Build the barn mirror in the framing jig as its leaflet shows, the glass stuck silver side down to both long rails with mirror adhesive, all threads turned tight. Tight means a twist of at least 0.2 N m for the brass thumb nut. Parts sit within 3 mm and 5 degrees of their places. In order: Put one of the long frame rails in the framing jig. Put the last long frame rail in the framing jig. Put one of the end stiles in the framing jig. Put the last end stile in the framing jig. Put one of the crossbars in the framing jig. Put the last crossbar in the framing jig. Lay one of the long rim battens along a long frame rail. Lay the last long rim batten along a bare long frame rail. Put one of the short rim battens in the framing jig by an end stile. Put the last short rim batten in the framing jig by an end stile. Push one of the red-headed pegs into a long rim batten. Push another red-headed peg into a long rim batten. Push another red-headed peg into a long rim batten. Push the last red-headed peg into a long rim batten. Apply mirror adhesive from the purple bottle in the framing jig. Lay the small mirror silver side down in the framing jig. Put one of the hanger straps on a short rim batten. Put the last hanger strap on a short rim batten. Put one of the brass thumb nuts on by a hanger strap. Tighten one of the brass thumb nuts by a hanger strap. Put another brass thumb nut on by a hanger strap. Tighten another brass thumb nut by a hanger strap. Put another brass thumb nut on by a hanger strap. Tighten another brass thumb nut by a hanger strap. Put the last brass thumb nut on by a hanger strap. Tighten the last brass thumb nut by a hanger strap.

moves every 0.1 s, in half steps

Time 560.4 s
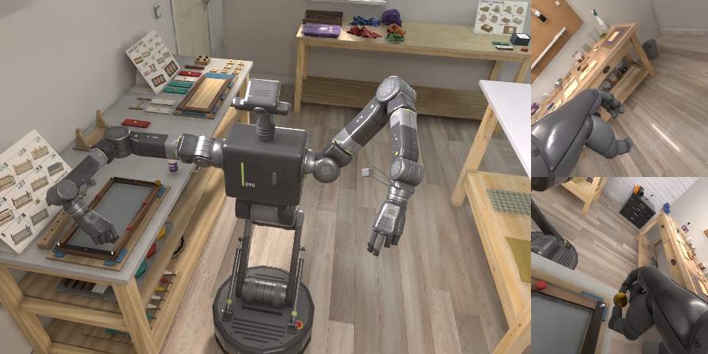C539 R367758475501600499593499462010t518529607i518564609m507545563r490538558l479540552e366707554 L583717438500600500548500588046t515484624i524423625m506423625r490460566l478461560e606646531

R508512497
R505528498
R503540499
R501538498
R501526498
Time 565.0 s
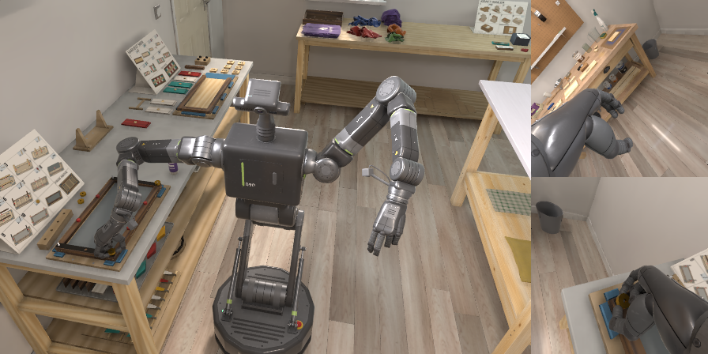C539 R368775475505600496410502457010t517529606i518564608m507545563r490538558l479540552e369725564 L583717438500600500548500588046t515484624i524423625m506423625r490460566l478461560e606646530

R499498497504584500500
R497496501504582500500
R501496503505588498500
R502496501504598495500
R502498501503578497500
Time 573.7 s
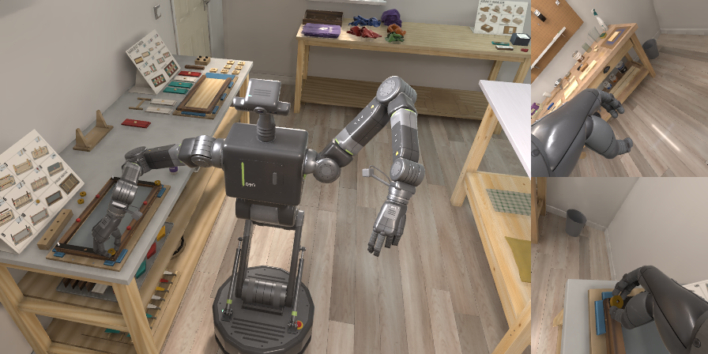C539 R368770476501600500430500429017t515532624i524563625m506564625r490541557l479540552e375740570 L583717438500600500548500588046t515484624i524423625m506423625r490460566l478461560e606646531

R498498499500574500500t502516495i498492498m500491497
R499498497500564500500r499501499l500501500
R499498497500558500500r500501499
R497498501502550501500t501513496i499494498m499492497e479444451
R497498503502542501500r500501500
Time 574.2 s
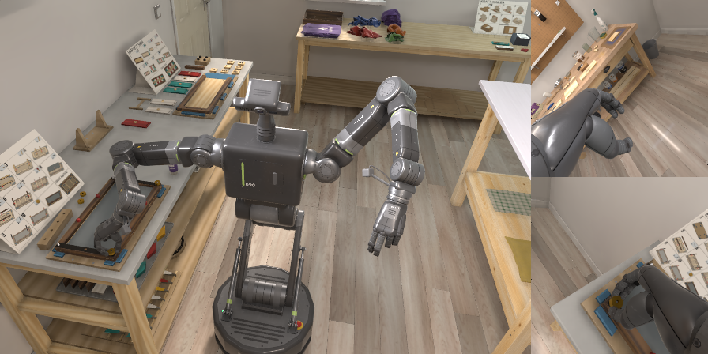C539 R368770476500600499402499479017t516531624i524563625m506564625r490543556l478542551e367725557 L583717438500600500548500588046t515484624i524423625m506423625r490460566l478461560e606646531

R497498501501538498500t500513496m500494498
R500498500501536498500t500515495e508552464
R501498498501534498500e502520461
R501498498500534500500e493474464
R502498501500532500500t500516495m499494497e488454473
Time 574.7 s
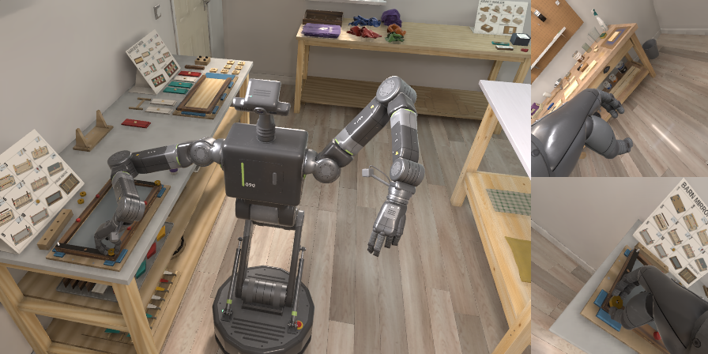C539 R368770476499600499401499515017t516530624i524562625m507563625r490543556l478542551e367730547 L583717438500600500548500588046t515484624i524423625m506423625r490460566l478461560e606646531

R502498501500530500500i499494498m499493497e489450475
R500498500501528498500t501517495i498493498e493452472
R500498500501528498500t501518494m500492497e495458473
R500498500501526498500t501519494e497464479
R502498501501526498500i499493498e498464475
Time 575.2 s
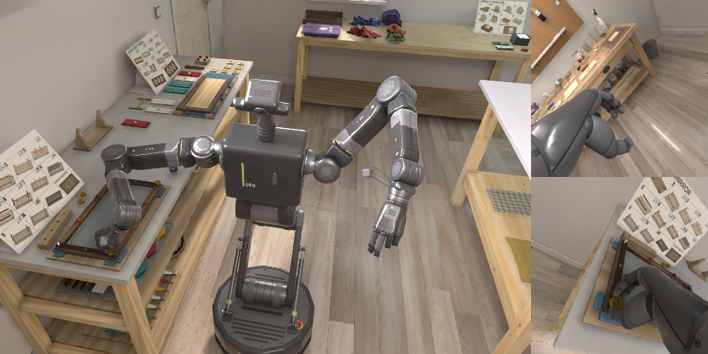C539 R368770476499600500408500539017t516530624i523562625m506563625r490543556l478542551e366719540 L583717438500600500548500588046t515484624i524423625m506423625r490460566l478461560e606646531

R502498501501528498500e498468479
R502498501501524498500t501518494m499493497e499476482
R502498501501514498500
Rt500517495i499495498m500494497
hold
R501498503500498500500
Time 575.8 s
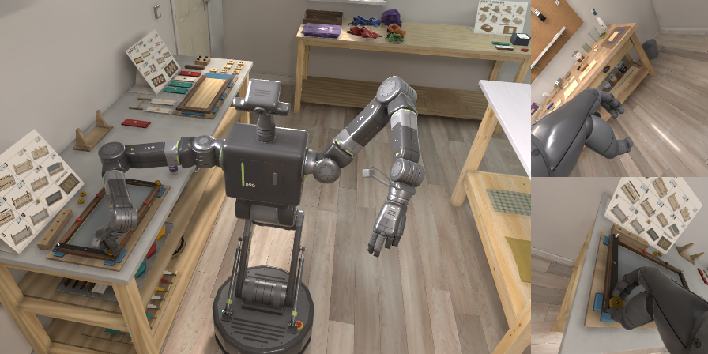C539 R368770476500600500415500552017t516530624i524562625m506563624r490543556l478542551e366714536 L583717437500600500548500588046t515484624i524423625m506423625r490460566l478461560e606646531

hold
R502498501t501519494i499494499
R500498500500500500500
hold
hold
hold
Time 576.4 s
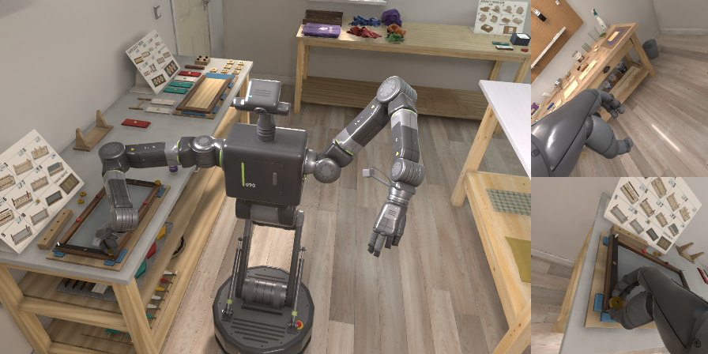C539 R368770476499600499415499553017t516530624i524561625m507563624r490543556l478542551e366714536 L583717438500600500548500588046t515484624i524423625m506423625r490460566l478461560e606646531

R502498501501496498500t500515496i499496499m500496499
R502498501501492498500t500505499i500499500m500498500
R502498501501488498500t500499500i500501500m500501500
R502498501501478498500t500499500i500501500
R503500499501444498500t499499500i500502500m500503500
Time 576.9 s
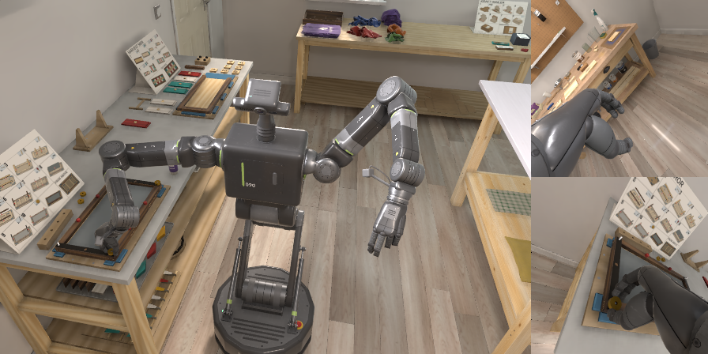C539 R367769477500600500409500542022t517526625i524563625m507564625r490543556l478542551e365714538 L583717438500600500548500588046t515484624i524423625m506423625r490460566l478461560e606646531

R503500497500408500500t499499500i500503500m500503500
R503500499500390500500t499497499i500506500m500505500r500499501l500499501
R503500497500386500500t499497499r500500503l500500503
R504498495500386500500i500504500r500499504l501498505
R505498494500388500500t499500500m500502501l500499503
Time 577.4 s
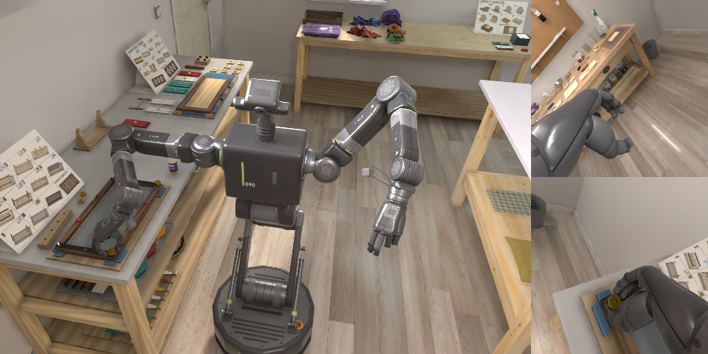C539 R367770477500600501414500449031t515523624i524569625m507569625r490542560l478540555e367711562 L583717438500600500548500588046t515484624i524423625m506423625r490460566l478461560e606646531

R505498494500390500500r500497504l501498503e525488584
R504498495500396500500r500498504l501498503e524482564
R504496495497408501500l501499503e517468539
R503496495497420501500r500500502
R502494492497426501500r500500502
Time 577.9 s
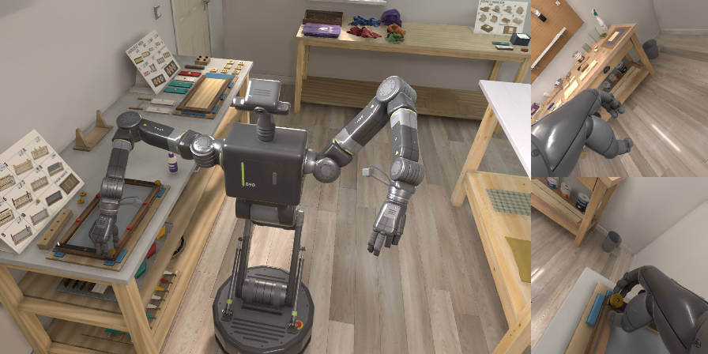C539 R368770477499600501479501402031t515524624i524570625m507570626r490540565l479539559e372705576 L583717438500600500548500588046t515484624i524423625m506423625r490460566l478461560e606646531

R501496494498428499500l500500501
R500498496498430499500
R500498496498428499500
R502498496500424500500
R502498496500414500500
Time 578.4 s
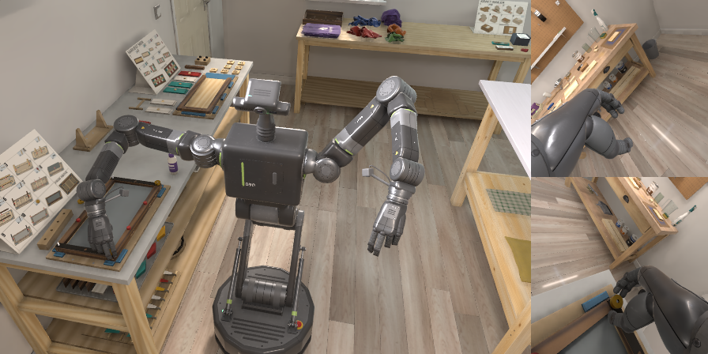C539 R368770477499600500544501410031t515524624i524570625m507570626r490540566l479539560e370707572 L583717438500600500548500588046t515484624i524423625m506423625r490460566l478461560e606646531

R502498496500404500500
R502498496500396500500
R502498496500402500500
R502498496500440500500
R501500498502476501500
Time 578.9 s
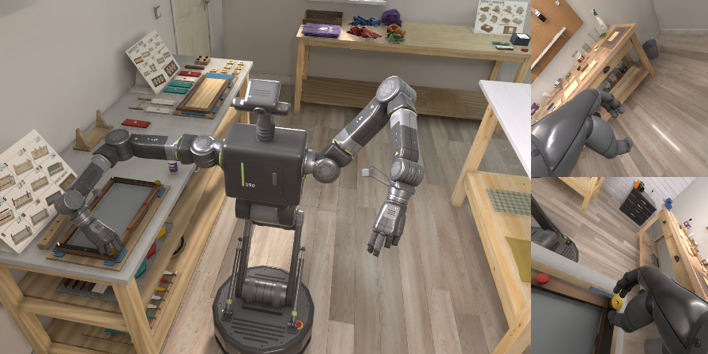C539 R368769476500600499592500462031t515524624i524570625m507570626r490540566l479539560e366712555 L583717438500600500548500588046t515484624i524423625m506423625r490460566l478461560e606646531

hold
hold
R501498498502502501500t500503500i500497500m500496500
R502498496503506499500t500505500i500495500m500494500
R502500496501512498500i500495500m500494500
